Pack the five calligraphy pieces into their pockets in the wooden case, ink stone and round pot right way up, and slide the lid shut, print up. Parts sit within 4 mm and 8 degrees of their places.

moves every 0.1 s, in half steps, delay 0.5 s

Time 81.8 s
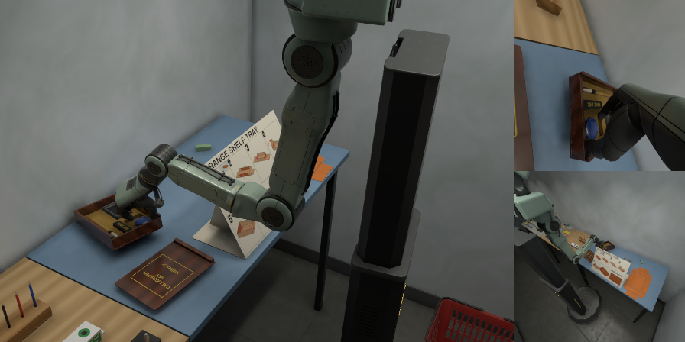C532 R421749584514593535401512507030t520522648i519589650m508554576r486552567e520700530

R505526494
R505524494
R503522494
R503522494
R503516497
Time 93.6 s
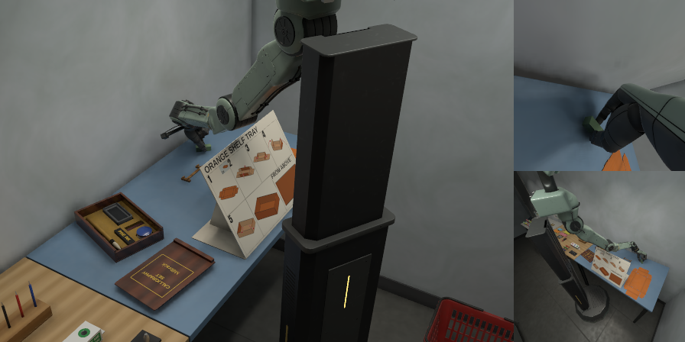C532 R457764715540591514481494598005t520539649i521573650m508552587r487548577e492677615

R500490500
R500472500m500500496r500501497
R503452497497500500500
R504436493492502503500
R506428487486502506500m500502498r500501498
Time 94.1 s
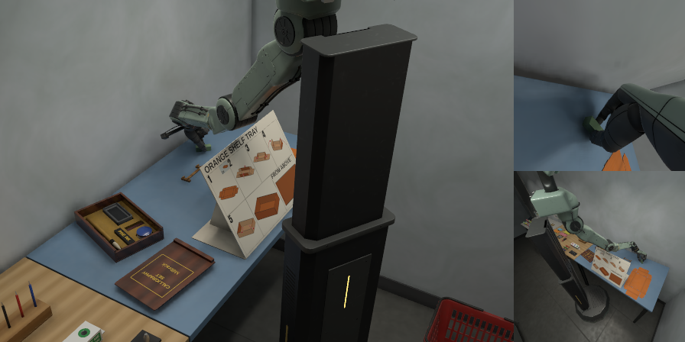C532 R457764715540591514481494598004t520539649i521573650m508552582r487549573e492677615

R509418478481502510500
R511414472478504512500
R510414466479502511500
R505420453488498508500
R501422442495494506500
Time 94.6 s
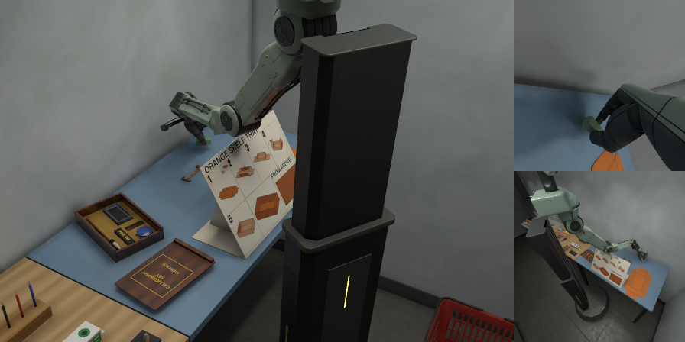C532 R457755714539591511481496598004t520539649i521573650m508552577r487550569e495681611

R495428428500488503500
R489434417506486500500
R482446403511484497500
R472458391517482493500
R464474384518482492500
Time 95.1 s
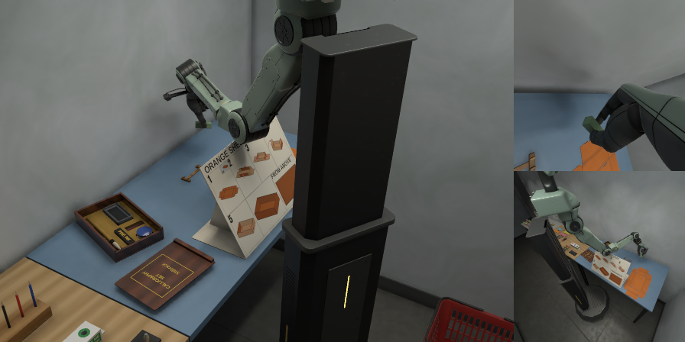C532 R459730703529596497480509598005t520539649i521573650m508554576r487551567e502687605

R460484380514484491500
R457496380511486491500
R454506383508488491500
R454514386505490491500
R452518386503490494500
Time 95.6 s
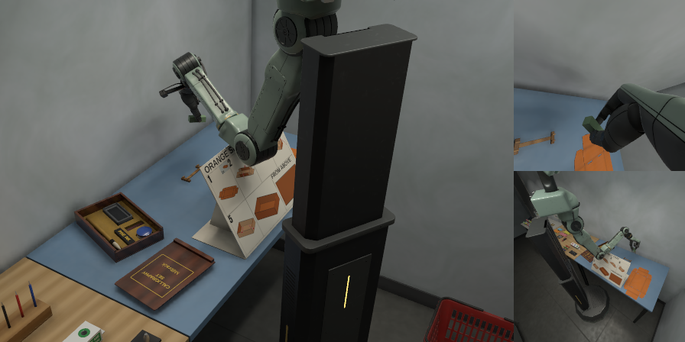C532 R454715678530595512465498594005t520539649i521573650m508554576r487551567e507695586

R452524386500490497500
R452530389499490499500
R452536392497490500500
R451544396497488503500
R449554401497488503500
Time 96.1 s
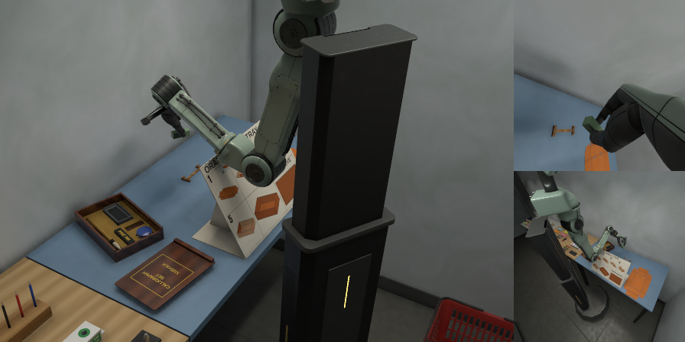C532 R442715647534590525454493588005t520539649i521573650m508554576r487551567e511698572

R451562405499488501500
R450568412499488501500
R452572419499490501500
R460566434497492500500t503513496r500501500
R466556451499492499500
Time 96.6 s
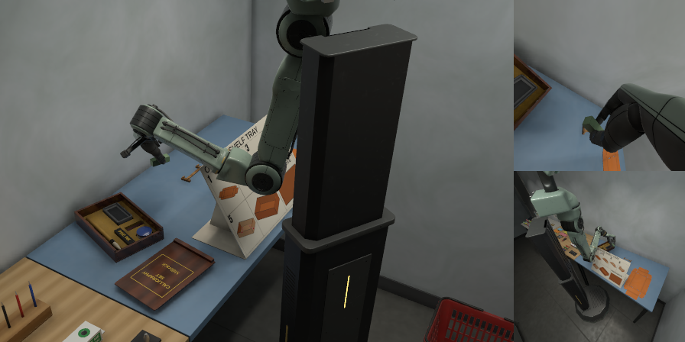C532 R430723620532590529446493584005t520539649i521573650m508554576r487551567e512699567

R476546467
R485538478
R494528489499498501500
R498520496t501512496
R500512500
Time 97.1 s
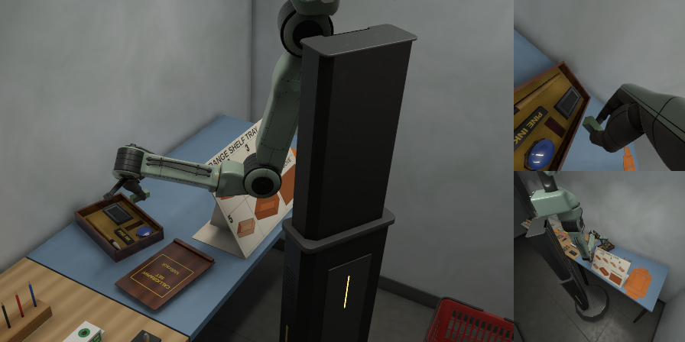C532 R417742597529590532437493578005t520539648i521573650m508554576r487551567e507698562

R500504500
hold
R500500500
hold
hold
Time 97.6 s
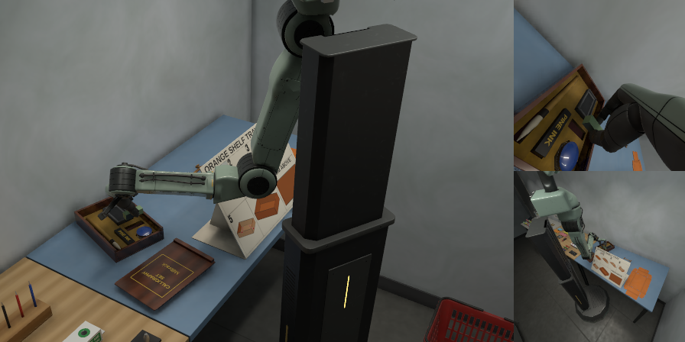C532 R414751592529590532436493576005t521539648i521573650m508554576r487552567e506698561

R499510499503498494500
R497522497507496490500
R497526497509496490500
R497524497508496491500t500512497
R500520497505496494500
R501514499503498497500
R500508500
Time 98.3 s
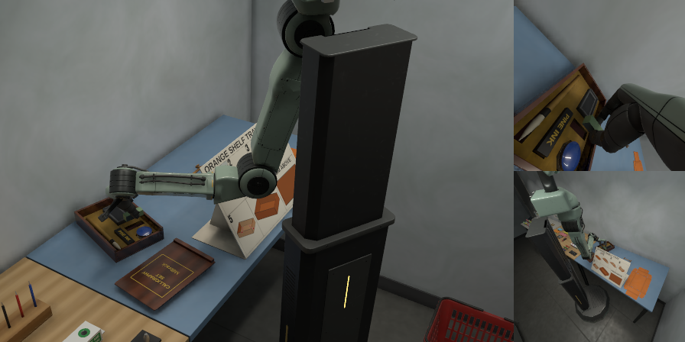C532 R414752592531589534435494575005t521539648i521573650m508554576r487552567e504697561

R499508501
R500508500
R499506499
R497504497
R496504496
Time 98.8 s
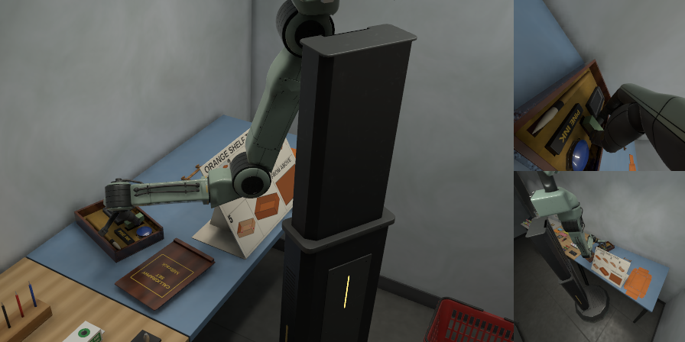C532 R414758592535585539432494573005t520539648i521573650m508554576r487552567e502696560

R500504497496500504500
R501504501491500510500
R504506504489500512500
R506506503491500510500t502509498i502491498
R504506501493500507500t501503499i500497499
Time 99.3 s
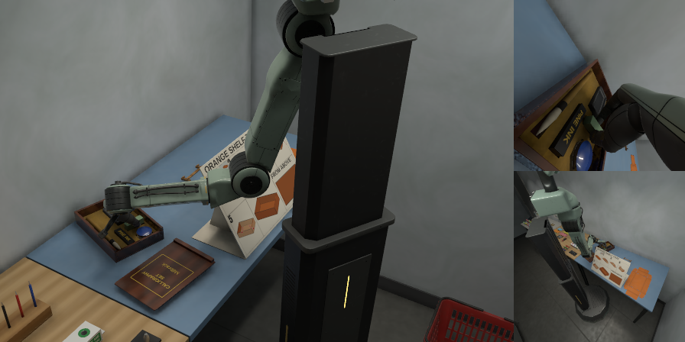C532 R413759592535585539432494573005t520539648i521573650m508554576r487552567e501696560

Rt500499500i500500499
R500502500i500500499
Rt501498500
Rt501498500i499500500
Rt501497500i500501500
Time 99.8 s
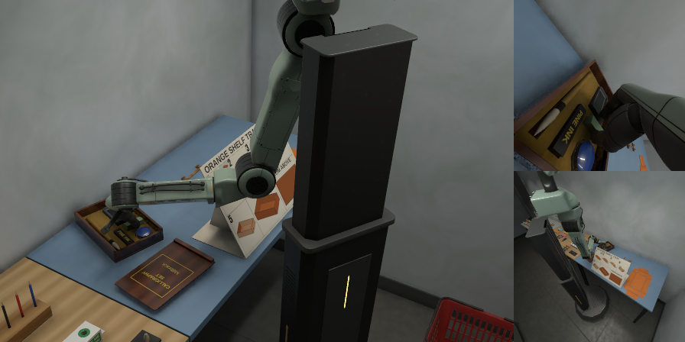C532 R413761592528590533433494574005t519540648i521574650m508554576r487552567e506698561

Rt501496500i500501500
Rt501496501i500501500
hold
hold
R501492501t502497501
